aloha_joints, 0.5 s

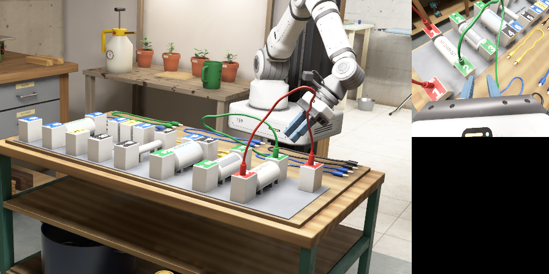R joints -55 42 86 -45 64 -74, 524 409 988, 49 -40 -77, -50 -86 13, 28. Torso joints 512. Base. Camera 1876 1263 1424, -73 -63 -28, -66 75 6
[-0.952, 0.729, 1.493, -0.778, 1.123, -1.285, 0.26, 0.512, 0.000, 0.000, 0.000]

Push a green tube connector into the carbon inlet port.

[-0.838, 0.635, 1.595, -0.407, 0.989, -1.575, 0.26, 0.512, 0.000, 0.000, 0.000]
